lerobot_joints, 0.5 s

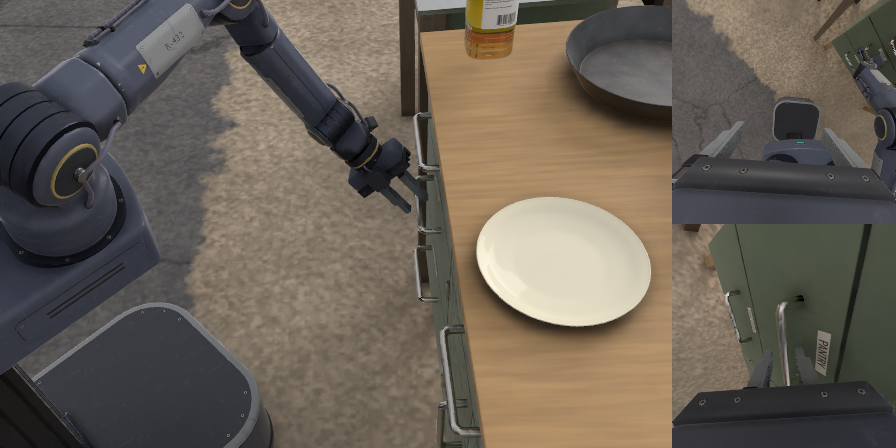R joints -15 92 -37 73 -68 24 38, 588 -303 634, 32 -58 -75, 54 -54 65, 31. L joints -30 11 -6 84 -17 93 24, 401 158 1176, 0 0 -100, 0 -100 0, 110. Torso joints 509. Camera -53 -856 1486, 43 53 -73, 71 -70 -9
{"right_j1.pos": -15.1, "right_j2.pos": 91.6, "right_j3.pos": -36.8, "right_j4.pos": 73.0, "right_j5.pos": -68.3, "right_j6.pos": 24.3, "right_j7.pos": 38.1, "right_grip.pos": 29, "left_j1.pos": -30.0, "left_j2.pos": 10.7, "left_j3.pos": -6.0, "left_j4.pos": 84.5, "left_j5.pos": -17.2, "left_j6.pos": 93.1, "left_j7.pos": 24.3, "left_grip.pos": 100, "t1.pos": 509.1}

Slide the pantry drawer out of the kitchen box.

{"right_j1.pos": -13.1, "right_j2.pos": 92.8, "right_j3.pos": -37.0, "right_j4.pos": 70.6, "right_j5.pos": -68.4, "right_j6.pos": 23.7, "right_j7.pos": 37.6, "right_grip.pos": 0, "left_j1.pos": -30.0, "left_j2.pos": 10.7, "left_j3.pos": -6.0, "left_j4.pos": 84.5, "left_j5.pos": -17.2, "left_j6.pos": 93.1, "left_j7.pos": 24.3, "left_grip.pos": 100, "t1.pos": 509.1}
